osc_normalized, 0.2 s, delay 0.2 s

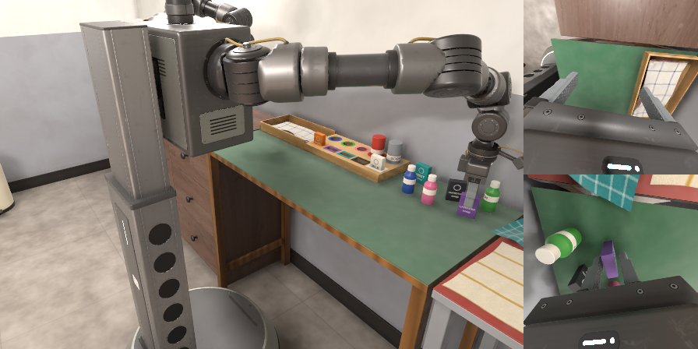R 564 -536 50, 0 0 -100, -95 -32 0, 31. L 437 317 167, 0 0 -100, 99 -16 1, 110. Base. Camera -369 -887 547, 53 72 -44, 80 -60 -2

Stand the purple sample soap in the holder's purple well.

[-0.006, 0.001, -0.001, 0.000, 0.000, 0.000, 0.54, 0.000, 0.000, 0.000, 0.000, 0.000, 0.000, -1.00, 0.000, 0.000, 0.000]
